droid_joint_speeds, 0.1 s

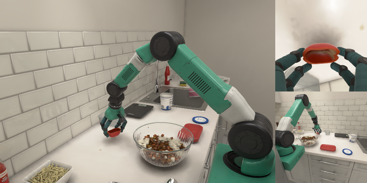R joints 6 42 92 -12 31 -59, 648 -89 52, 25 -13 -96, 46 89 0, 61, tips 18 -39 147, 18 38 147, -18 28 146, -18 -29 146. Torso joints 832. Camera 113 645 518, 45 -85 -28, -89 -46 -2

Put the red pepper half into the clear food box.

[0.07, 0.01, -0.40, -0.12, 0.41, 0.44, 0.63, 0.000, 0.000, 0.000, 0.000, 0.000, 0.000, 0.000, 0.000, 0.000, 0.000, 0.000, 0.000, 0.000]
